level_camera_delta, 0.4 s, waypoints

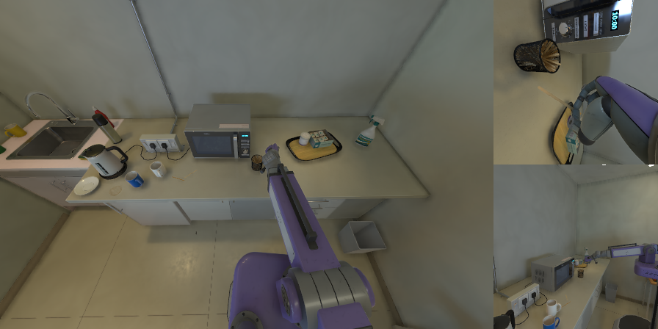R 179 732 645, 61 73 29, -41 -1 91, 0, tips 17 39 104, 21 51 102, 6 33 74, -8 29 68, -16 31 60. Base. Camera 879, 0 78 62, 100 0 0

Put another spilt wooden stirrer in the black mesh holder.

R458473525518484470500t501505497i500498499m500500500r500500498l501500501 B500500500
